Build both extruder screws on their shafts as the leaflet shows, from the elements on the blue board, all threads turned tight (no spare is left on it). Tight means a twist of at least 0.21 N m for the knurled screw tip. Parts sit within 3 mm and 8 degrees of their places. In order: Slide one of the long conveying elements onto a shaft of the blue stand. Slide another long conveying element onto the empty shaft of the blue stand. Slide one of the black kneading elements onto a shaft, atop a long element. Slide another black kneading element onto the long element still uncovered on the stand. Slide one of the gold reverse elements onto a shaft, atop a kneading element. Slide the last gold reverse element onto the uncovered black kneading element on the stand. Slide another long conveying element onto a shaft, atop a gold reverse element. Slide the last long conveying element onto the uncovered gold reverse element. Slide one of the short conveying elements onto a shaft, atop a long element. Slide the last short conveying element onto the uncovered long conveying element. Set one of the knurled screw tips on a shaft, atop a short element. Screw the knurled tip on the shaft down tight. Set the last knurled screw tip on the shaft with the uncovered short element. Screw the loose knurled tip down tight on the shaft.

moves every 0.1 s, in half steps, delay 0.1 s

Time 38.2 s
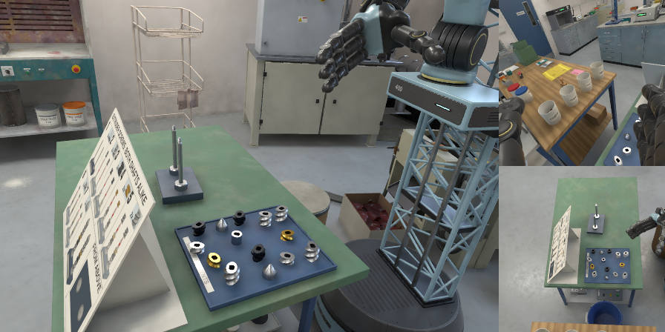C527 R561525408473532409411529537152t500408676i530590678m500590678r470590678e636409509

hold
Ri500503499r500503499
Ri500513494r500513494
Ri500520490r500520490
Ri500528483r500528483
Ri500522485r500522485
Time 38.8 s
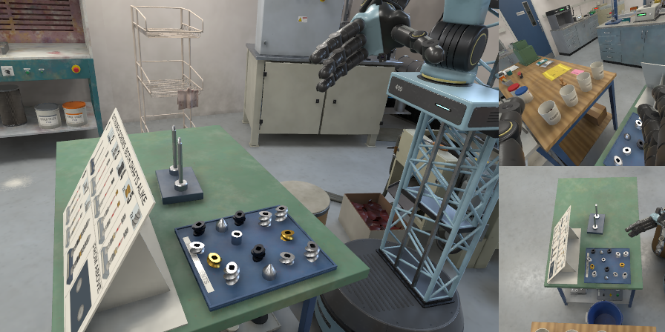C527 R561525408473532409412529537152t500408676i530605671m500590678r470605671e636409509

Ri500512491r500512491
Ri500506495r500506495
Ri500503497r500503497
hold
R494500501i500503498r500503498
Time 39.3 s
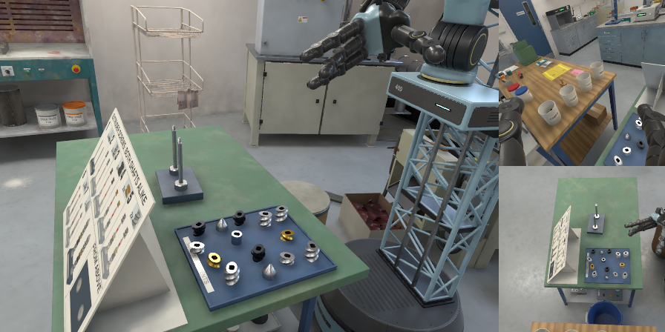C527 R561525408473532409412529537152t500407676i530623659m500590678r470623659e636409509

R485500501500500498500i500504496r500504496
R478500499501498496500i500503497r500503497
R476500498501498496500i500501499r500501499
R464500497501498494500
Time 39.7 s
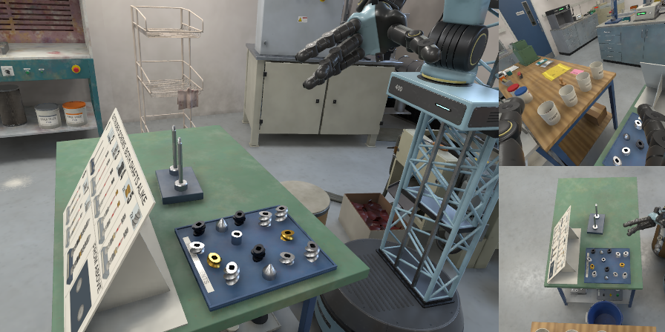C527 R559525408474533409412530536152t500407676i530625657m500590678r470625657e635409509

R448502496502496492500
R423500494505494489500
R403500493507492487500
R393500493509492488500
